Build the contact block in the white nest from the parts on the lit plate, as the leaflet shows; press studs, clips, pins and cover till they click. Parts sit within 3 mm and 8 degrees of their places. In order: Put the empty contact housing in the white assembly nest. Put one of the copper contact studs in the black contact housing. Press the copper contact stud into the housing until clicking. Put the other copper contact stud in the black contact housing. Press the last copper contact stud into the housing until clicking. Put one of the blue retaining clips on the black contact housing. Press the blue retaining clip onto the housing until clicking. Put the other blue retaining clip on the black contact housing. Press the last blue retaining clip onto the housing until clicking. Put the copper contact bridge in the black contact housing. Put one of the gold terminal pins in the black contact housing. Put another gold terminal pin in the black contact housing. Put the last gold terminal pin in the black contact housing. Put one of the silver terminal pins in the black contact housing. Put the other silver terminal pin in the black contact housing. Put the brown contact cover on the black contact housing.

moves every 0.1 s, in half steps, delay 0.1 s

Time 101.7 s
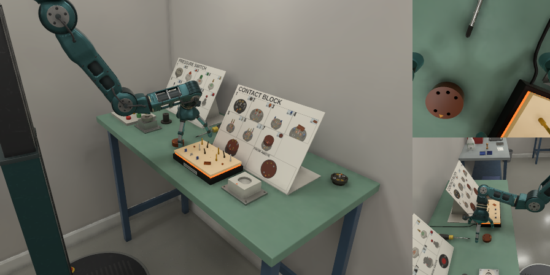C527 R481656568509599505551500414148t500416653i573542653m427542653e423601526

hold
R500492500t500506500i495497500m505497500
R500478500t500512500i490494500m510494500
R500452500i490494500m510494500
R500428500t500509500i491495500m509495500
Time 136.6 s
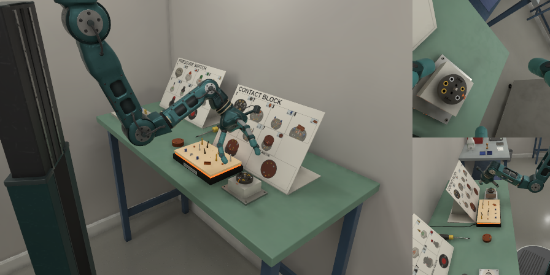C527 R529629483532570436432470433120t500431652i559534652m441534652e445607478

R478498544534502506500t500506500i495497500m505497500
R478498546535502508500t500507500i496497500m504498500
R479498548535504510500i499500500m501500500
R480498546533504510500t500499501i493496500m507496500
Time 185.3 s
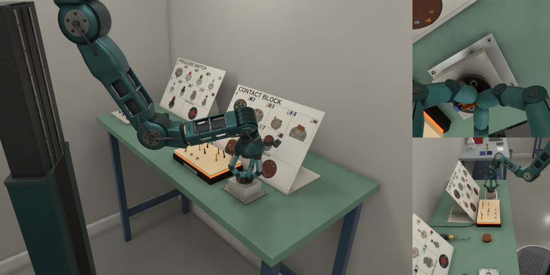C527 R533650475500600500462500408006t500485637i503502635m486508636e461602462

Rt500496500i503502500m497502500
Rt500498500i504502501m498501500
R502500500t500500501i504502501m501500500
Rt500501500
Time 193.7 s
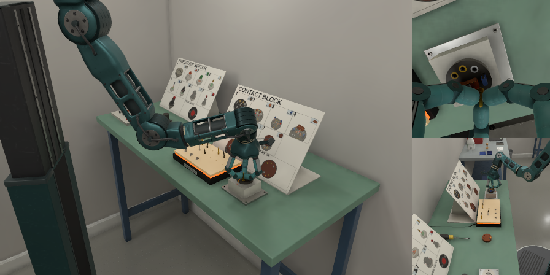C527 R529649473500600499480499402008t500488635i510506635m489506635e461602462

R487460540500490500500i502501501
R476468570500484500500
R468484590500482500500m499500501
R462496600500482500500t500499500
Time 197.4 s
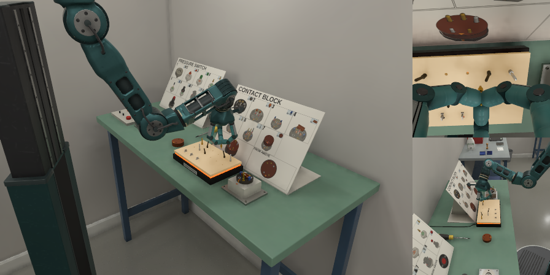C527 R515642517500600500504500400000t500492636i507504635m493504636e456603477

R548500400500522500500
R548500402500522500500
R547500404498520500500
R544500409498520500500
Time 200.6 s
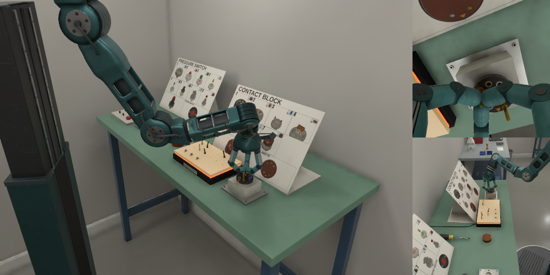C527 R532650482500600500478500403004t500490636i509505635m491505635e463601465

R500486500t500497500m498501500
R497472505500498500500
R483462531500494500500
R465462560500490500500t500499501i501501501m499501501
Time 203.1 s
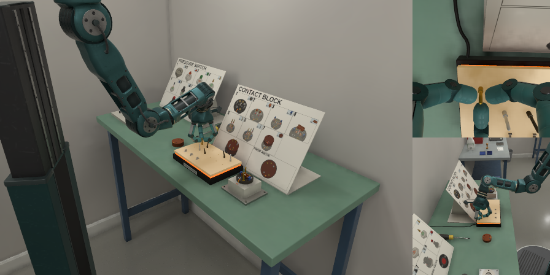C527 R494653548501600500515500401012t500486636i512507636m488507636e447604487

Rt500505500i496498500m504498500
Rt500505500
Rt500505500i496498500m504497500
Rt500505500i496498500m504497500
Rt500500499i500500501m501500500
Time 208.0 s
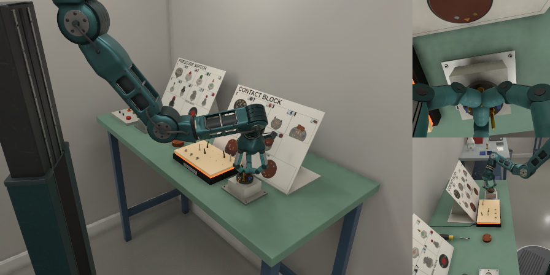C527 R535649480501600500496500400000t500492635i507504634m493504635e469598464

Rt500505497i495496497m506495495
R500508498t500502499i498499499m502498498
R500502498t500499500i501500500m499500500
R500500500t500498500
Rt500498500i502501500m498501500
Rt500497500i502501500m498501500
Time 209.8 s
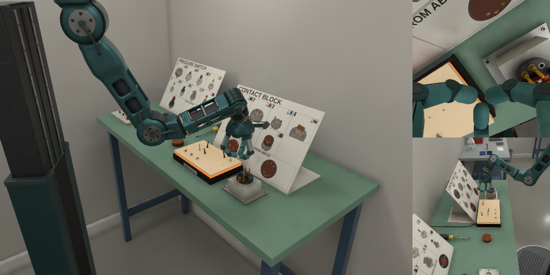C527 R526644501500600500453500412012t500486637i512507636m488507636e455604473

R476504555500534500500
R480518546500530498500
R485532532500526500500
R493536514500514500500
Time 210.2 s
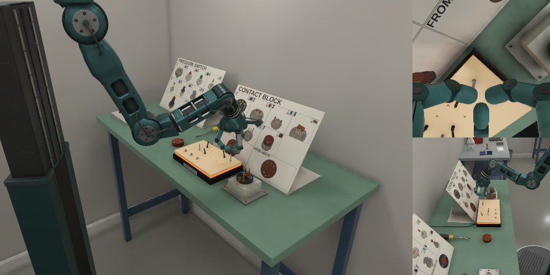C527 R521646511500600500433500425012t500486637i512507636m488507636e450606476

R499532502
R500524498
R500516500
hold
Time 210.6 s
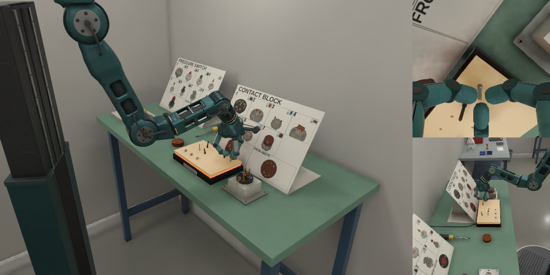C527 R521652512500600500431500428012t500486637i512507636m488507636e448606476

hold
hold
R500500500500502500500t500503500i498499501m502499501
Rt500505500i496498501m504498501
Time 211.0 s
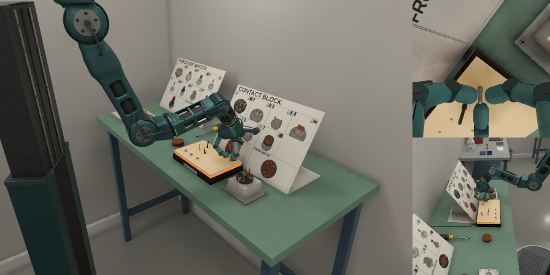C527 R521653513500600500430500428011t500486637i512507636m488507636e448606476

Rt500505500
Rt500505500i495497500m505497500
Rt500505500i495497500m505497500
Rt500500499i499499499m501499499
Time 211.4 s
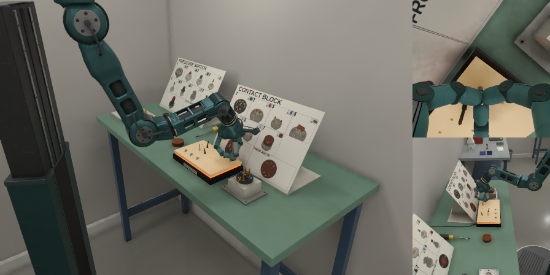C527 R521653513500600500430500429001t500492637i508505638m492505638e448606476

Rt500502497i495497495m504497495
Rt500505495i492495492m508495492
Rt500508494i490494491m510494491
R500492500t500507495
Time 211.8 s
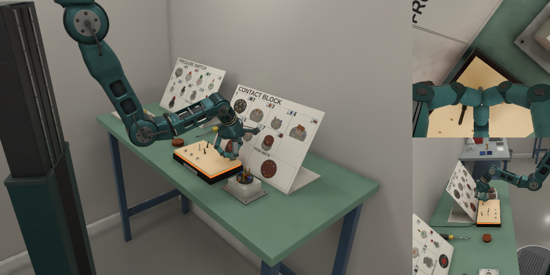C527 R521653513500600500430500429000t500492636i508504636m493504636e448606476

R500480500
R500460500
R501446498
R508436482
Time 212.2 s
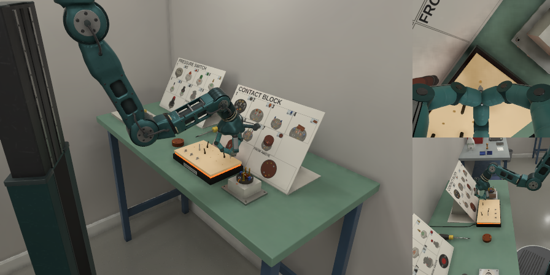C527 R521645513501600500430500429000t500492636i508504636m493504636e450606476

R517438459
R529460431
R536486411500498502500
R540500402
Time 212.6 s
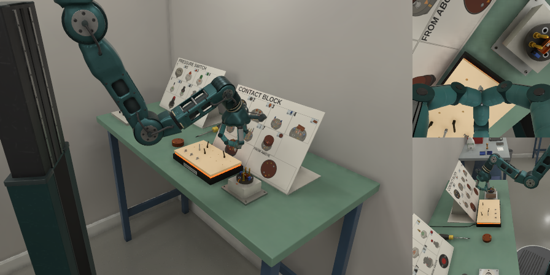C527 R526637499500600500430500428000t500492636i508504636m493504636e454605473

R542500401
R539504406
R534510418
R522524447
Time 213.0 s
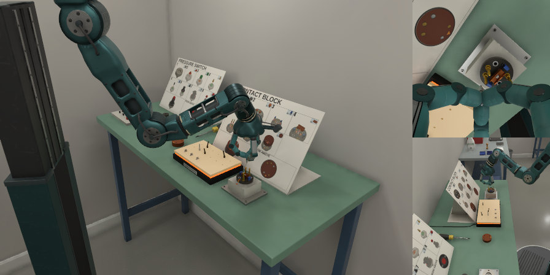C527 R534638480500600500431500428000t500492635i507504636m493504636e460602466

R509538477
R503536495
R500524500
hold
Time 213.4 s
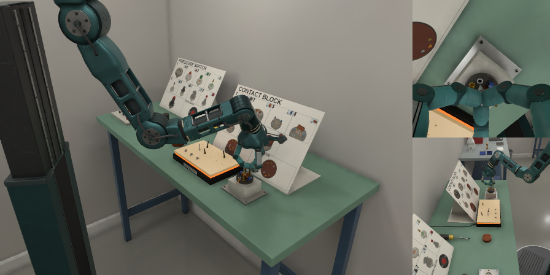C527 R536645477499600500431500428000t500492635i507504636m493504636e459603465

R498504500500500498500
R500500500
hold
hold
hold
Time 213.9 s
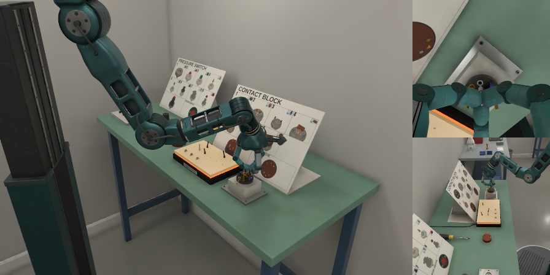C527 R535645477500600500431500428000t500492635i507504636m493504636e459603465

R500504502
R500510502m509494494
R500512502
R500512500
R500512500
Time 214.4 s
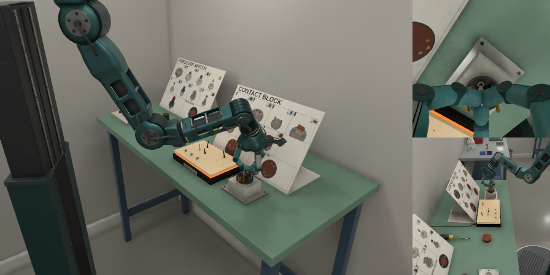C527 R536647477500600500431500428000t500492635i507504636m493504636e459603465

R498514500
R500516500
R500518500
R500520500
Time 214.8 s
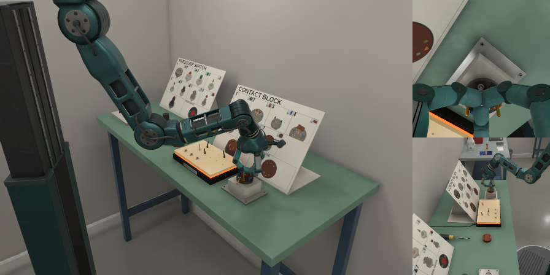C527 R536648477501600500431501428000t500492635i507504636m493504635e458603465

R500522500
R500520500
hold
hold
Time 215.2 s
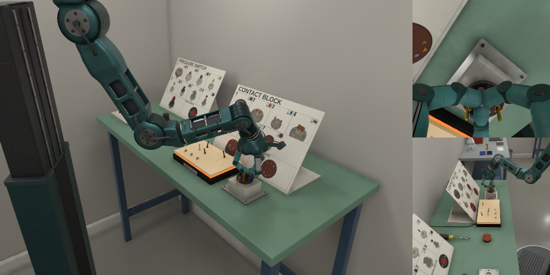C527 R536649477501600500431501428000t500492635i507504636m493504635e458603465

R500508500t500503498i495497496m504497497
R500502500t500500501i499500500m501500500
R500500500t500499500i501500500m499500500
Rt500498500i502501500m499501500
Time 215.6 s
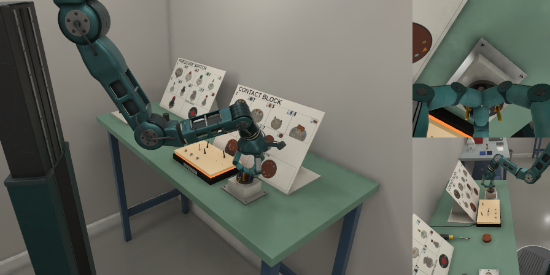C527 R536649477500600500431500428001t500491636i508505636m492504635e458603465

R498502499t500497500i502501500m498501500
R498500499t500497500i502501500m498501500
R500486500t500496500i503501500m497502500
R497472505500496500500t500498500m498501500
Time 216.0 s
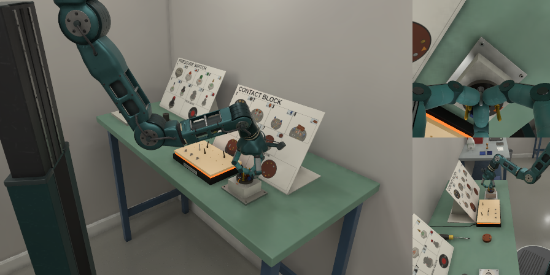C527 R535649477500600500431500428007t500488635i510506636m490506635e458603465

R482462527500484500500m498501500
R461462551500472500500t500499501m498501501
R444476573500466500500
R434492584500464502500i501500501
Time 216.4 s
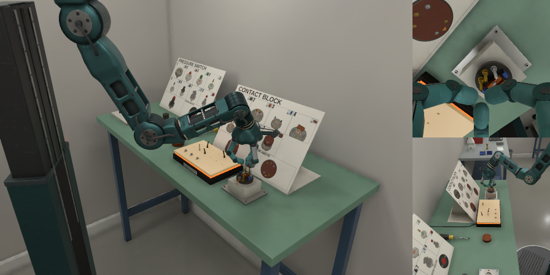C527 R528642487501600500444500417011t500486636i512507636m488507636e455605467

R431500589500462502500
R431500589500462502500
R433500588500462500500
R433502588500462502500
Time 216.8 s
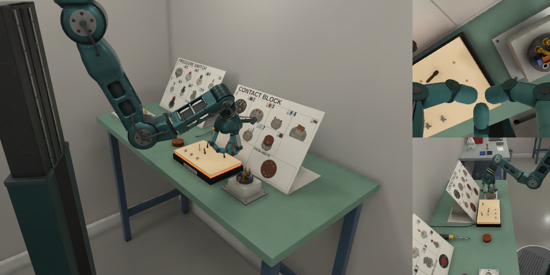C527 R514641505501600499469500405012t500486636i512507637m488507636e449607472

R431500589500462502500
R431500589500462502500
R431500589502462500500
R434506586502464501500
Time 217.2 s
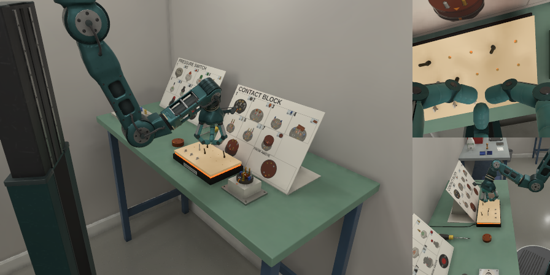C527 R499642525501600499497499400012t500486636i512507637m488507636e445607477

R449526568502468501500
R466544545502472501500
R482548521500484502500
R496538507
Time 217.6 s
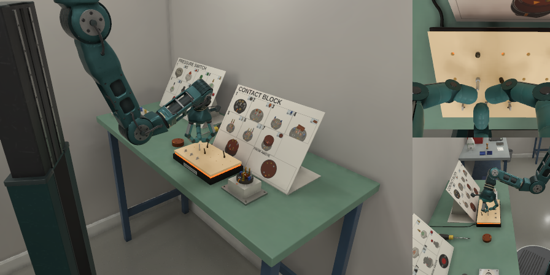C527 R491649535500600499516499401012t500486636i512507637m488507636e443607480

R502526500
R501516498502500500500
R500508498
R500504500
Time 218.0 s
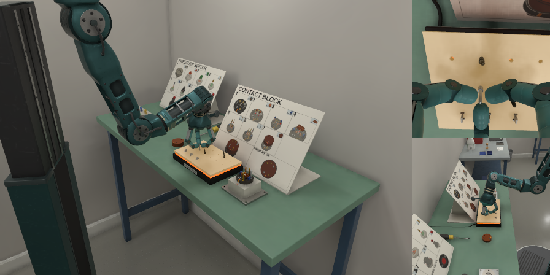C527 R491653535500600500516500401012t500486636i512507637m488507636e442608479

hold
R500500500
Rt500503500i497498500m502499500
Rt500505500i495497500m504498500
hold
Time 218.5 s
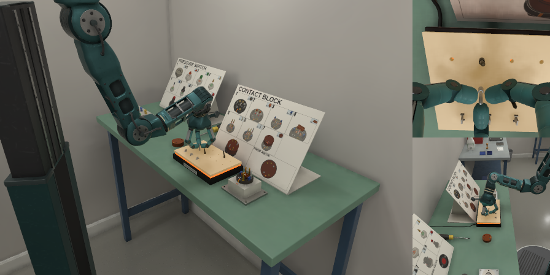C527 R491653535500600500516500401008t500488636i510506637m489506636e442608479

Rt500505500i495497499m504498500
Rt500505500i495497499m504498500
Rt500501499i498499498m502499499
Rt500503496i494497495m505497495
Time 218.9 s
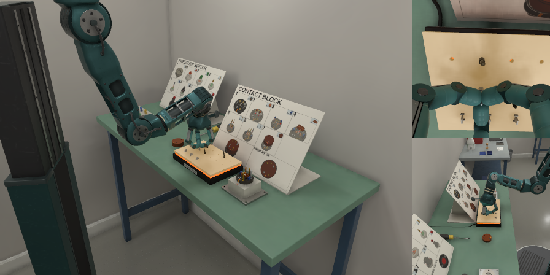C527 R491653535500600500516500401001t500492637i507504637m491505637e442608479

Rt500506494i491495491m509495491
R500498500i490494492m510495492
R500490500
R500478498i491495493m508495494
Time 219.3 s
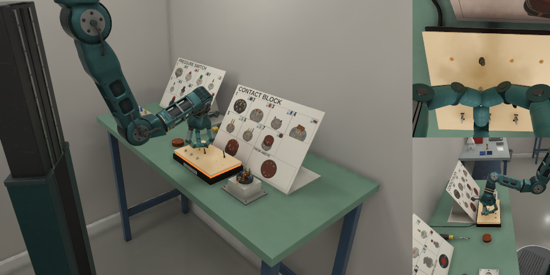C527 R491652535500600500516500401000t500492635i507504636m492504635e442608479

R504460493
R512446481
R531454451
R549474422
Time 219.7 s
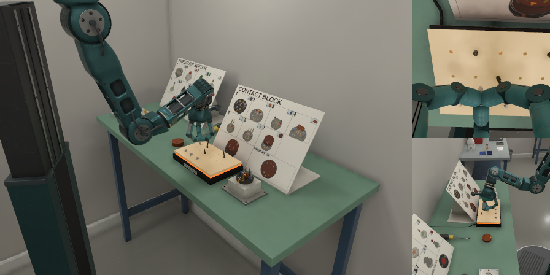C527 R494643530500600500516500401000t500492636i507504636m492504635e444607479

R557492406
R558498401
R559500403
R559500403
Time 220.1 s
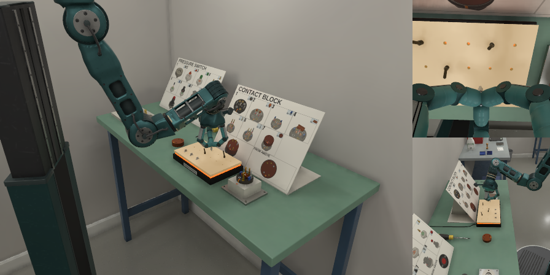C527 R506642510500600501516501401000t500492636i507504636m492504635e450606474

R559500403498502499500
R559500403
R557500406
R554500411
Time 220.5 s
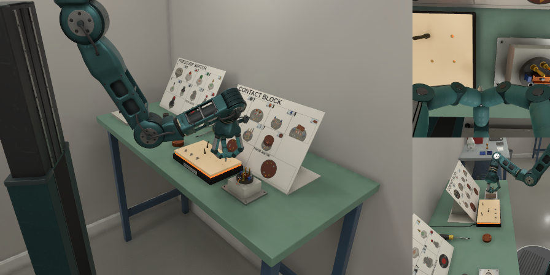C527 R519642489500600500515500401000t500492636i507504636m492504635e458603467

R544504426
R532508447
R518514471
R508514490
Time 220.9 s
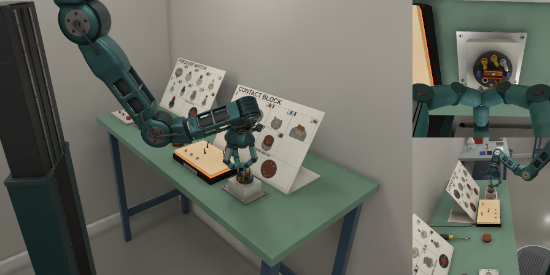C527 R526644477500600500515500401000t500492636i507504636m492504635e464600463

R501510498
R500504500
hold
hold
R500504502
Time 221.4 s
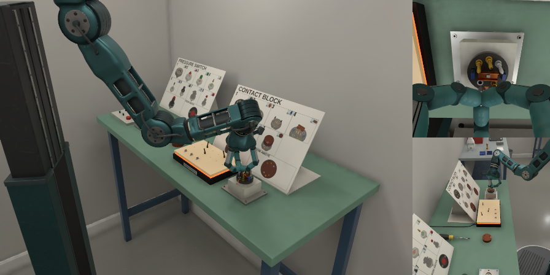C527 R526645477500600500515500401000t500492636i507504636m492504635e464600463

R500508502
R500512502
R500512500
R500512500
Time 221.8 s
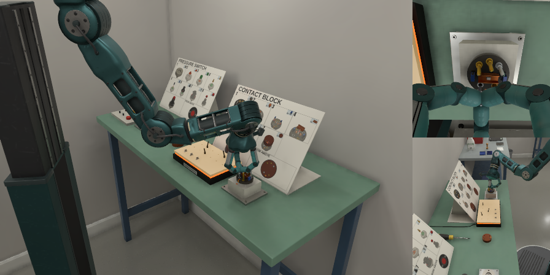C527 R526647477500600500515500401000t500492636i507504636m492504635e464600463

R500512500
R500514500
R500518500
R500520500
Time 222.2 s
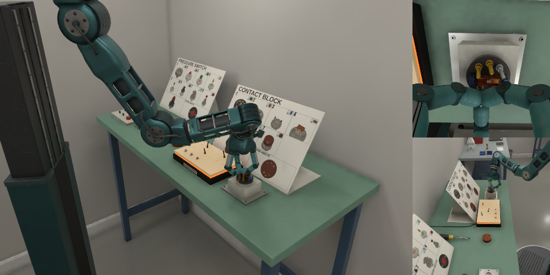C527 R526648477501600500515500401000t500492635i507504635m492504635e464600463

R500520500
R500518500
hold
hold
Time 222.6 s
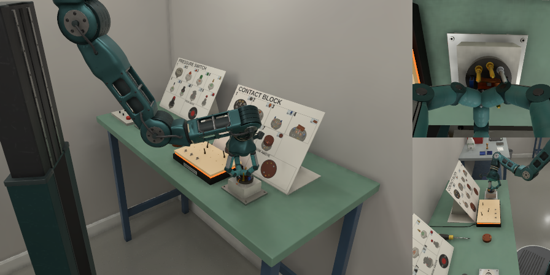C527 R527650477501600500515500401000t500492635i506504635m492505634e464600463

R498506500t500503498i496497498m504497498
R500502500t500500501i499500500m501500500
R500500500t500499500i501500500m499500500
Rt500498500i502501500m499501500
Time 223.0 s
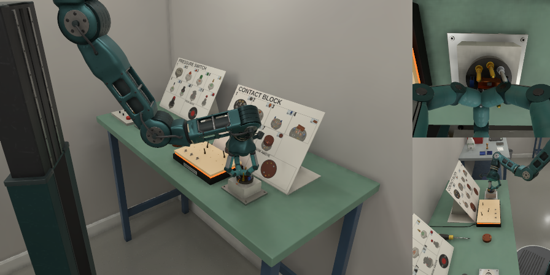C527 R527649477501600500515500401001t500491635i507504635m492505635e464601463

Rt500497500i502501500m498501500
R498500500t500497500i503501500m498501500
R500488500t500495500i505503500m495503500
R500472500i505503501m496502501
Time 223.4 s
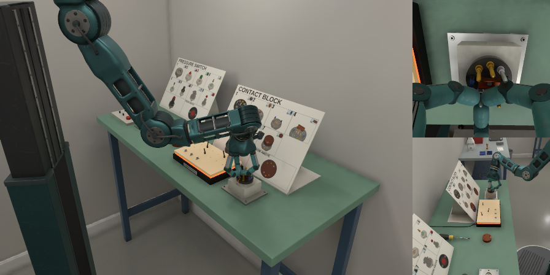C527 R526649477500600500515500401006t500488635i509505635m490506635e463601463

R502456500500506500500t500497501
R500448500500512500500
R500456500500514500500t500499501m499500501
R500470500500514502500
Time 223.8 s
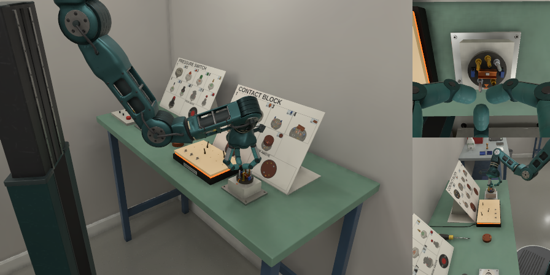C527 R526640477501600500510500400015t500484636i513508636m486508636e464600463

R500486500
hold
hold
Rt500497503i503502503m497501503
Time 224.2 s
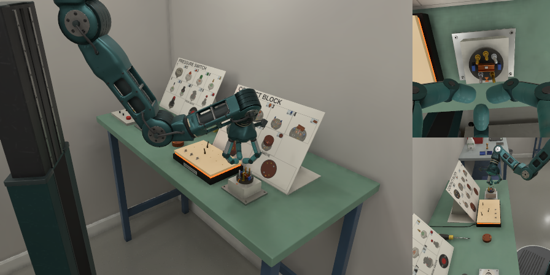C527 R526637477500600500505500400015t500484636i513508636m486508636e465600463

Rt500483512i515509512m485508512
Rt500460518i536521519m464521519
Rt500445514i547527515m453527515
Rt500452505i543525505m457525505
Rt500468498i529517498m471517498
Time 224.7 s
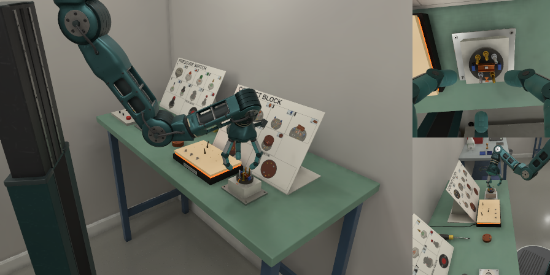C527 R526637477500600500505500400105t500438656i552530656m448530656e465600463

Rm485508497
hold
Ri502501499
hold
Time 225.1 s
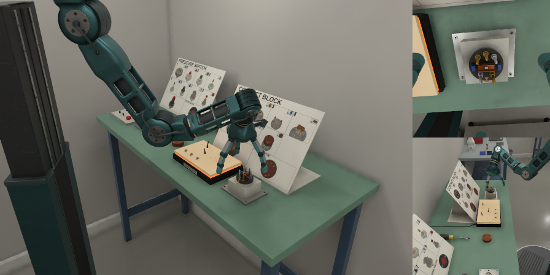C527 R526637477500600500505500400148t500416653i573542653m427542653e465600463

R497500505502500493500t500511499i495497499m505497499
R489500513504502483500t500513500i491495500m509495500
R482500521504502472500i490494500m509495500
R478500526506500466500t500507500i490494500m509495500
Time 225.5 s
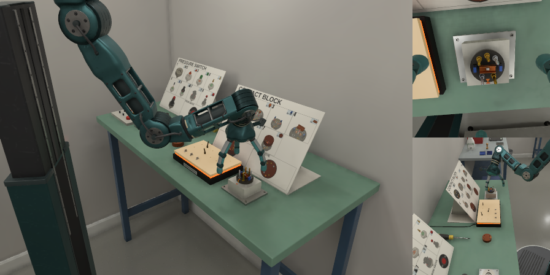C527 R525638479508600502504501400134t500427653i566538653m434538653e457604463

R475500531508500465500t500505500i491495500m509495500
R473502533510500465500t500505500i491495500m508495500
R474502535512500464500t500505500i490494500m509495500
R472502536514498464500t500506500i490494500m509495500
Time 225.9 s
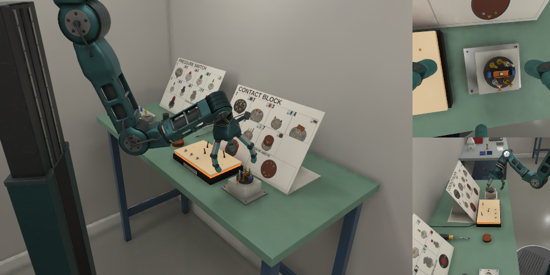C527 R521637486533594507505506400114t500433653i555532653m444532653e439610465

R469502541514498466500t500507500i490494500m509495500
R467502543517498467500t500508500i490494500m509495500
R463502550522498470500t500508500i490494500m509495500
R460502555524496472500t500508500i496498500m509495500
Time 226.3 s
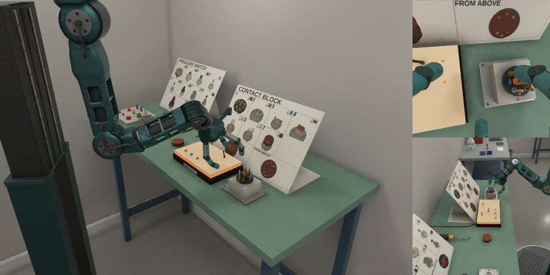C527 R515637495555582517509515402091t500442653i543525653m454526653e419611465

R454502563527494477500t500508500i496498500m504498500
R450502572531492482500t500508500m504498500
R446504581533492490500t500500499i497498499m503498499
R441504586531490499500t500504499i491495498m510494498
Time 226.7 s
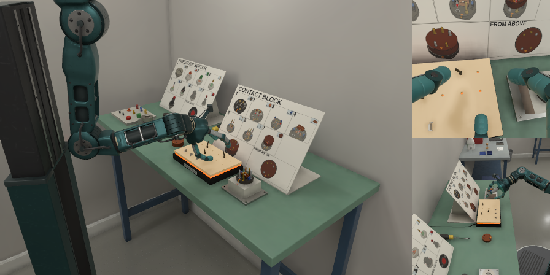C527 R505637510565567535516533407076t500452653i539522653m460523653e405609461

R439502589528488506500t500504500i499500500m501499500
R441500588524488513500t500505500i496498500m504498499
R442500590517488520500t500503501i504502501m496502501
R442500592512488526500
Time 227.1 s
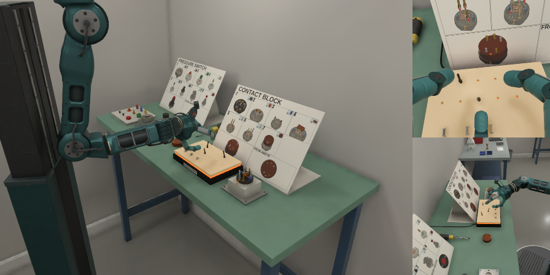C527 R493637529559563551520550416067t500455652i535520652m465520652e404609455

R444498590503488530500t500501500
R447498585495490532500
R453496577487492532500
R459496568481494531500
